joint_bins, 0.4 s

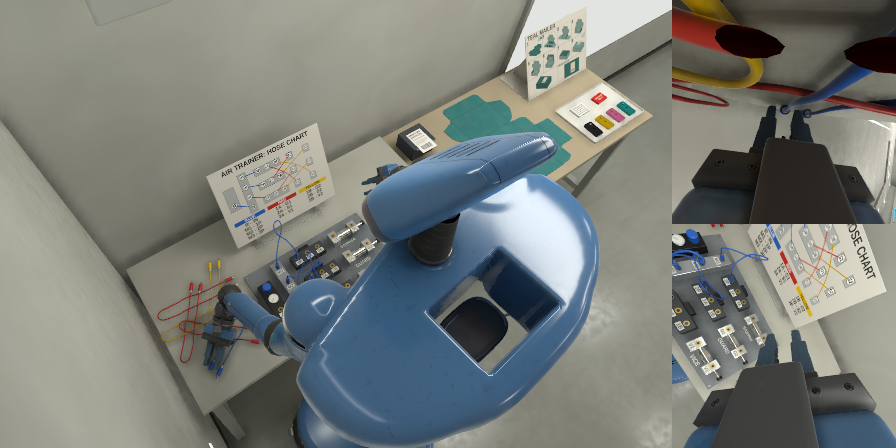R joints 31 -3 142 37 -109 -82, 434 -279 342, 60 30 -74, 79 -37 50, 22. L joints 3 18 46 -48 -97 -52, 394 398 22, -44 71 -55, -85 -53 0, 24. Torso joints 789. Base. Camera -169 431 1586, 38 -37 -85, -65 -76 4

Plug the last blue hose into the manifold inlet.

128 128 128 128 128 128 60 128 129 124 128 130 130 0 128 128 128 128
